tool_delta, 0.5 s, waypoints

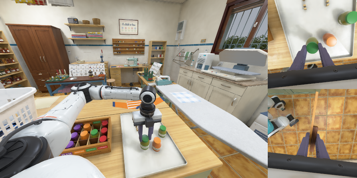R 402 247 -119, 0 100 0, 100 0 2, 19. L 59 431 322, 0 100 0, 98 0 19, 38. Base. Head 46 25. Camera 543, 0 42 91, 100 0 0

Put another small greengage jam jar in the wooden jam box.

R500500500500500500481 L533446431500500500491 B500500500 E499500
